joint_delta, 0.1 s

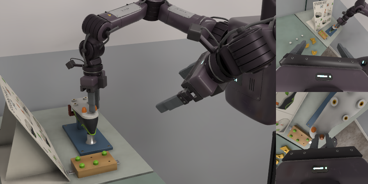R joints 121 51 -124 92 -80 18 165, 512 -326 149, 0 -1 -100, -61 -79 0, 24. L joints 66 82 -30 119 -65 36 -72, 457 205 376, 36 -76 -55, -72 -60 36, 110. Torso joints 725. Base. Camera 808 945 656, -32 -89 -33, -94 34 -1

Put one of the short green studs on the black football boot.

R503500501499496502498500 B500500500
